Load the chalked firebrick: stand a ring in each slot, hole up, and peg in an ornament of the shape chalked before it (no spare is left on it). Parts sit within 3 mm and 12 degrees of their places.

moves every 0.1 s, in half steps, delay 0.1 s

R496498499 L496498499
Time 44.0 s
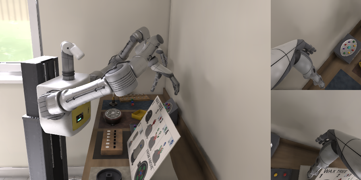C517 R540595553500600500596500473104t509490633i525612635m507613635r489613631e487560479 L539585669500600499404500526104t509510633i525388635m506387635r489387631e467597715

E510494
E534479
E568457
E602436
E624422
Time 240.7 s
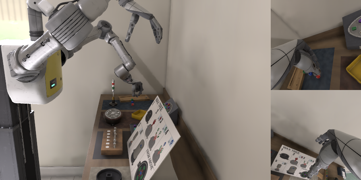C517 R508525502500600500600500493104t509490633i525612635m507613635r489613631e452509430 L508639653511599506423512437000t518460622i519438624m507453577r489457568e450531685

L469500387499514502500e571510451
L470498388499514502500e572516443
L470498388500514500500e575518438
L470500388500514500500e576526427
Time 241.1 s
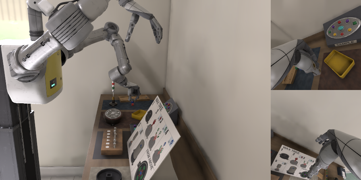C517 R508525502500600500600500493104t509490633i525612635m507613635r489613631e452509430 L502639630511599504418511444000t518460622i519438624m507453577r489457568e464534674

L470500388500514500500e576528420
L470500388499512502500e572528413
L470498388497512501500
L470498388497514501500
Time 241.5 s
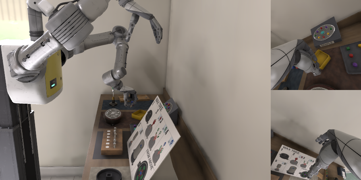C517 R508525502500600500600500493104t509490633i525612635m507613635r489613631e452509430 L497639607511599503413511452000t518460622i519438624m507453577r489457568e479539656

L470500389500514500500
L470500389500514500500
L470500388500514500500
L470498388498514499500
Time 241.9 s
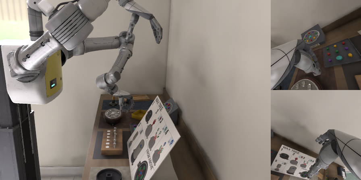C517 R508525502500600500600500493104t509490633i525612635m507613635r489613631e452509430 L491639584511599502409511461000t518460622i519438624m507453577r489457568e490546635

L470498388498514499500
L472500389497512501500
L472500389497512501500e513514389
L470500392498514499500e505492374
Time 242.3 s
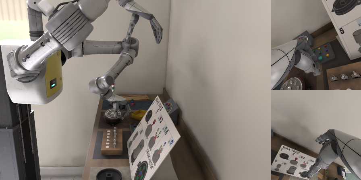C517 R508525502500600500600500493104t509490633i525612635m507613635r489613631e452509430 L485639560511599500405511469000t518460622i519438624m507453577r489457568e494551612

L471502399500514500500e498492386
L476506408500512500500e494504407
L481512425497508501500
L485516443497508501500
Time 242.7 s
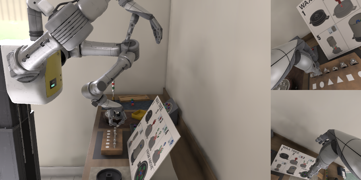C517 R508525501500600500600500493104t509490633i525612635m507613635r489613631e452509430 L480640539512599500403511478000t518460622i519438624m507453577r489457568e493551591

L489520465
L493520483
L496514495
hold
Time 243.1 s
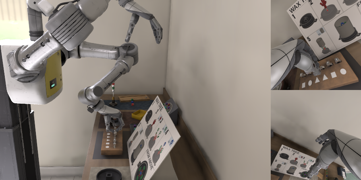C517 R508525502500600500600500493104t509490633i525612635m507613635r489613631e452509430 L478645532511599499403511480000t518460622i519438624m507453577r489457568e492555586

hold
hold
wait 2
L499500506
hold
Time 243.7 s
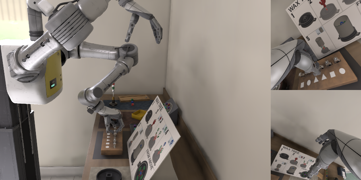C517 R508525501500600500600500493104t509490633i525612635m507613635r489613631e452509430 L478645532511599499403511480000t518460622i519438624m507453577r489457568e492555586

hold
hold
L498508504501502498500
L498520504501504498500
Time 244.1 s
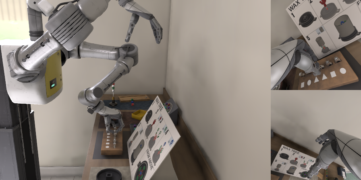C517 R508525501500600500600500493104t509490633i525612635m507613635r489613631e452509430 L478646533511599499403511481000t518460622i519438624m507453577r489457568e492555586

L496520503
L496514503
L496508503
L499506502
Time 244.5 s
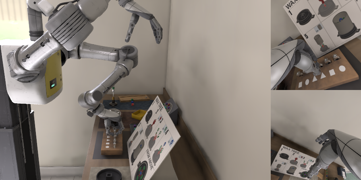C517 R508525501500600500600500493104t509490633i525612635m507613635r489613631e452509430 L478649533512599499402511482000t518460622i519438624m507453577r489457568e492558585

L499504502
hold
L497502501
L497502501
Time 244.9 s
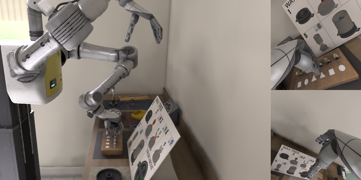C517 R508525501500600500600500493104t509490633i525612635m507613635r489613631e452509430 L478650533512599499402511482000t518460622i519438624m507453577r489457568e492558585

hold
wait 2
L499500502t500499500i500501500
Lt500499500i500501500
Lt500501500i500499500
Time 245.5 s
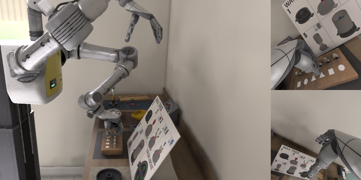C517 R508525501500600500600500493104t509490633i525612635m507613635r489613631e452509430 L478651533512599499402511482000t518460622i519438624m507453577r489457568e492559585

L498496504
L498490504t500502500i500498500
L499480502t499504500i499496500m500500501r500500501
L497468501t499507500i499493500m500500502r500500502
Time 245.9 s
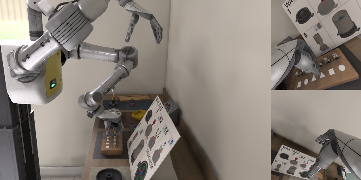C517 R508525501500600500600500493104t509490633i525612635m507613635r489613631e452509430 L478650533512599499402511482001t518462622i519436624m507453577r489457568e492557586

L496456503t499510500i499491500m499500502r500500502
L497444505t498511500i499489500m499500502r500500502
L500432509t498511500i498489500
L499422520t498510501i498490501
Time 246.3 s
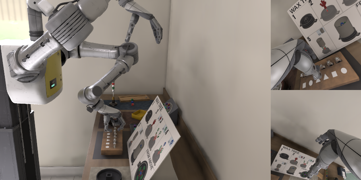C517 R508525501500600500600500493104t509490633i525612635m507613635r489613631e452509430 L478640534512599499402511482018t516474622i517424624m506453579r489457571e493549587

L497418532i499494501
L494434551
L493456566
L494478569e502464557
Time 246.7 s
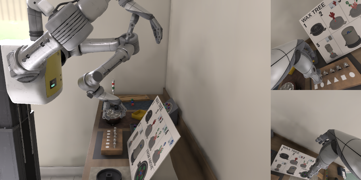C517 R508525501500600500600500493104t509490633i525612635m507613635r489613631e452509430 L478626541512599499402511482030t514482623i516417625m506453580r489457571e493538597

L495492563e498462539
L494498551e498470530
L494500537
L496500521
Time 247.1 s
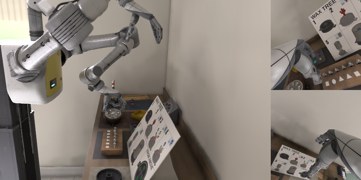C517 R508525502500600500600500493104t509490633i525612635m507613635r489613631e452509430 L477624553512599498402511482030t514482623i516417625m506453580r489457571e493532604

L497500510
hold
hold
hold
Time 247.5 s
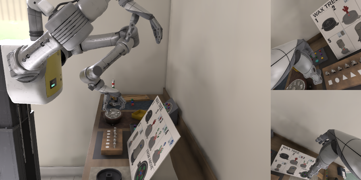C517 R508525501500600500600500493104t509490633i525612635m507613635r489613631e452509430 L477624555512599499402511482030t514482623i516417625m506453580r489457571e493532604

hold
hold
hold
hold
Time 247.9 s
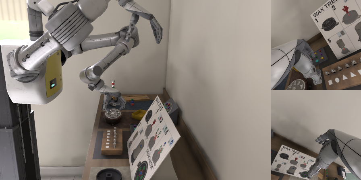C517 R508525501500600500600500493104t509490633i525612635m507613635r489613631e452509430 L477624555512599499402511482030t514482623i516417625m506453580r489457571e493532604

hold
hold
hold
hold
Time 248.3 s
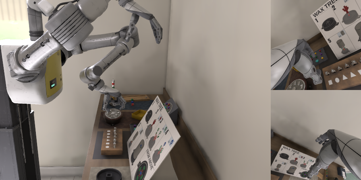C517 R508525502500600500600500493104t509490633i525612635m507613635r489613631e452509430 L477624555512599499402511482030t514482623i516417625m506453580r489457571e493532604

done
